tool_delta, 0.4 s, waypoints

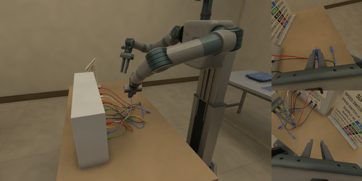R -106 402 1360, -23 94 -27, -75 1 66, 34. L -39 541 1148, -17 75 64, 97 0 24, 12. Base. Camera 646, 0 40 92, 100 -1 0

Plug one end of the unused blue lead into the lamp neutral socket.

R501499500 L535468487536500460489
